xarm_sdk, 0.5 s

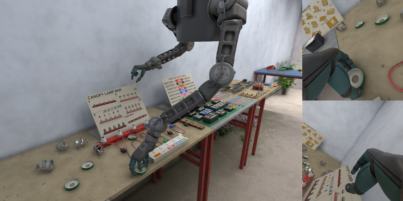R 318 -273 327, 57 10 -81, 80 15 58, 16, tips 15 25 125, 15 69 126, 7 44 74, -10 40 66. L 516 232 16, 0 -1 -100, -97 -26 0, 55, tips 15 -12 125, 24 -82 126, 6 -82 126, -10 -40 66. Base. Camera 777 876 588, -43 -84 -32, -89 46 -2
right.set_servo_cartesian([318.0, -272.6, 327.0, 144.5, 0.5, 100.3])
right.set_gripper_position(144)
right.move_thumb(14.9, 24.9, 124.6)
right.move_index(15.0, 68.7, 125.6)
right.move_middle(6.7, 43.6, 73.9)
right.move_ring(-10.0, 40.3, 66.2)
left.set_servo_cartesian([516.0, 232.1, 16.2, 179.8, -0.4, -75.1])
left.set_gripper_position(487)
left.move_thumb(15.1, -11.6, 124.5)
left.move_index(23.8, -81.6, 125.5)
left.move_middle(6.4, -81.6, 125.6)
left.move_ring(-9.8, -40.4, 65.8)
base.move(0.0, 0.0, 0.0)

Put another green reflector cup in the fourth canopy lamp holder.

right.set_servo_cartesian([318.0, -272.8, 327.0, 144.5, 0.5, 100.3])
right.move_thumb(14.9, 24.5, 124.3)
right.move_index(15.0, 68.4, 125.1)
right.move_middle(6.6, 43.6, 73.7)
right.move_ring(-10.0, 40.3, 66.3)
left.set_gripper_position(329)
left.move_thumb(16.3, -33.6, 121.5)
left.move_index(22.6, -69.3, 124.6)
left.move_middle(6.4, -69.4, 123.3)
left.move_ring(-9.8, -40.5, 60.6)
base.move(-0.1, 0.0, 0.0)
